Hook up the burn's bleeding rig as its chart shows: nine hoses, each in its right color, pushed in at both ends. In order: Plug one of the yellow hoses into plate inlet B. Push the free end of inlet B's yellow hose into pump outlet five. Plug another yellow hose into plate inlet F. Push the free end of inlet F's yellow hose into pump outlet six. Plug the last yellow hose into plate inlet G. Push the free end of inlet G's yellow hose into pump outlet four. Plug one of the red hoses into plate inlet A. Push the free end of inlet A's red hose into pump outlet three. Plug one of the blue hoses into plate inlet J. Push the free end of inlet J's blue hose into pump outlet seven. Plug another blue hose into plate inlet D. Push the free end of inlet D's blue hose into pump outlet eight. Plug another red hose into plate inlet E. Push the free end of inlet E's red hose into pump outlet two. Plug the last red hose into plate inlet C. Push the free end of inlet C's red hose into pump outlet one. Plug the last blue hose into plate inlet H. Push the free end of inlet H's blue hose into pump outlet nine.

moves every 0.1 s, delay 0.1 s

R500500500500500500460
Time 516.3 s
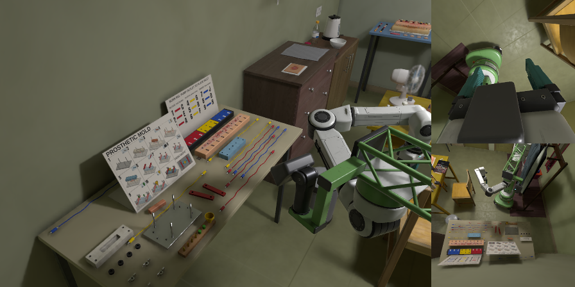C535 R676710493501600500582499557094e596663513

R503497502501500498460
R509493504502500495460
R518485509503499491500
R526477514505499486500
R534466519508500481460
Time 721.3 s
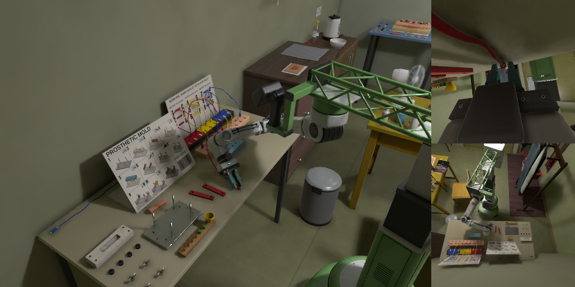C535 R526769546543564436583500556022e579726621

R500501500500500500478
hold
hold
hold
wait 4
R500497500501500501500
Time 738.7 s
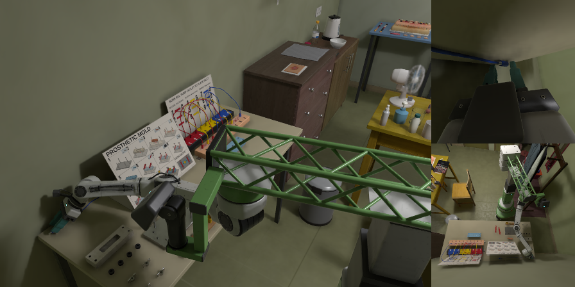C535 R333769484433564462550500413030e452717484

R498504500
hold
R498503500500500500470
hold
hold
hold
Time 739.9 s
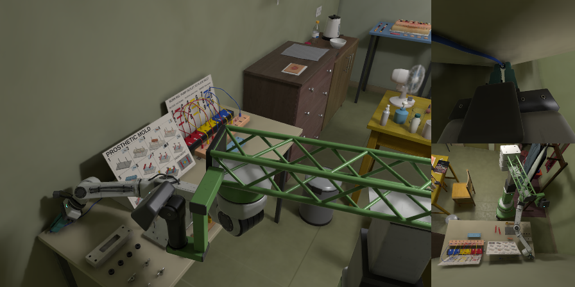C535 R333770484433564462550500414011e451718484

R502487500502498498500e511487518
R505480500503495496500e511482518
R509471502505493494500e509477519
R511465503506490492500e507469517
R514457504509487491500
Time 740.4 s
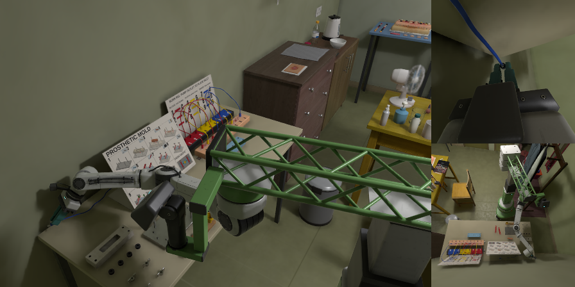C535 R337758485441571461557502418011e453711488

R516453502511484490500
R517450500514481489500
R516450498516478489500
R515452495517476490500e489452491
R513456492518475491500e492455489
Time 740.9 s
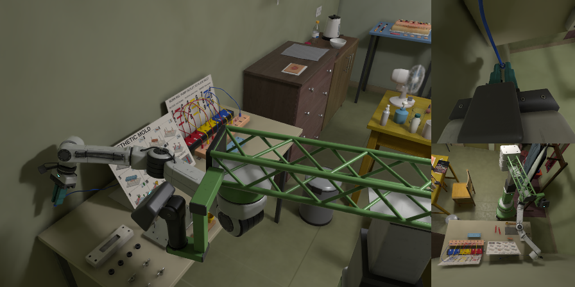C535 R345734486465587464579506439011e447689488

R510459489519474494500
R508461486520472495500
R507464485520471496500
R506465483520471497500
R508466485519472498500e513470506
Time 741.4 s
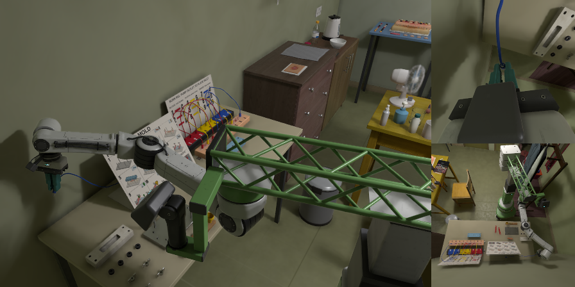C535 R353709479489599490599511494011e440670478

R508466486518474499500
R510467488516475499500
R512468490514476500500
R514469493512478502500
R516469496510480503500e532474525
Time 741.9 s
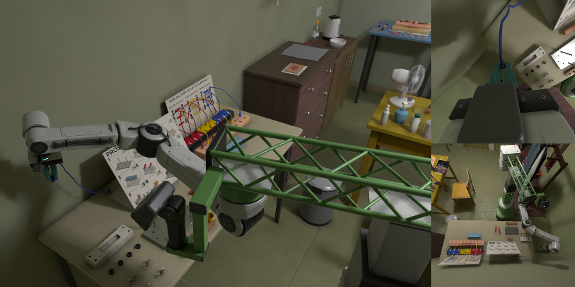C535 R360690473487598516590505543012e444657477

R517470498508482503500
R519471500507482504500
R520472502506483505500
R520471502505484505500
R520471502504484505500e543487526
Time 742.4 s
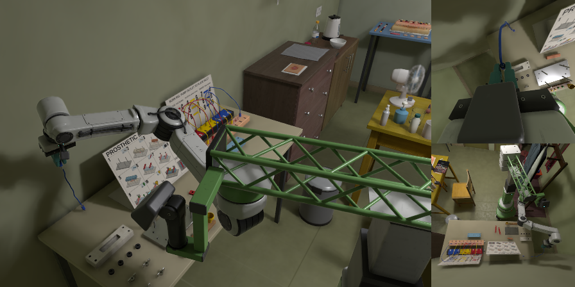C535 R371672473472593523570503571012e458647487

R520472502504483505500e543487524
R520472501505483505500
R519474499505483505500
R517475495503483505500
R516475491502482505500
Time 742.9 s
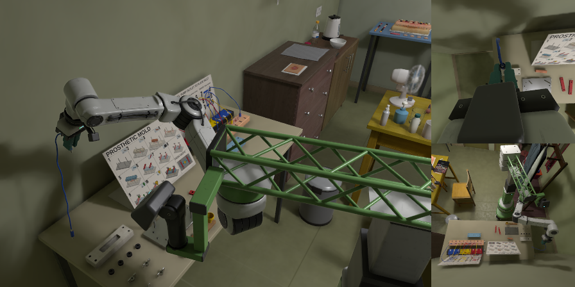C535 R383656474456588519543502590012e473642495

R514476487502481505500
R512478484501481505500e526504514
R510480479500480506500e522506513
R508480475500479506500e517509512
R507481473500479506500e511510510
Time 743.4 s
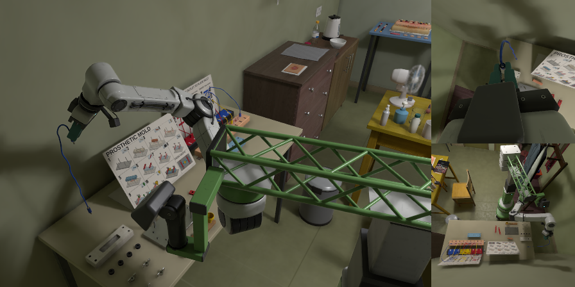C535 R391643465442582502508503600012e481642499

R506481471499478506500e508511509
R506481471498478505500e505511508
R506481471498478505500e502510506
R505482471499479506500
R505483473499480506500
